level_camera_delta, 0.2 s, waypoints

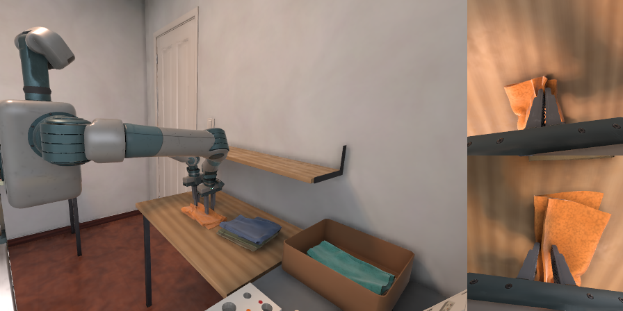R -109 534 1170, 0 98 19, -76 12 -63, 26. L -190 528 1244, 12 99 -6, 77 -5 63, 3. Base. Camera 564, 1 19 98, 100 -4 0

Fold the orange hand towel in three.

R500501498500500500497 L500500500500500500501 B500500500
